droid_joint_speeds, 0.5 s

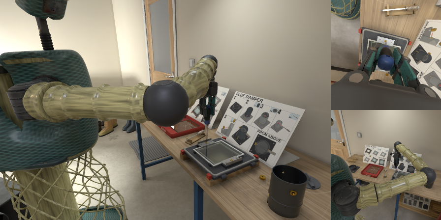R joints 93 30 94 97 -87 -95 -42, 759 -28 241, 0 0 -100, 94 33 0, 31. Torso joints 658. Base. Camera 518 -896 568, 3 94 -33, 100 -6 -6

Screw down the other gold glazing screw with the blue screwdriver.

[-0.04, 0.00, 0.03, 0.01, -0.03, -0.02, -1.95, 0.81, 0.010, 0.000, 0.000, 0.000]
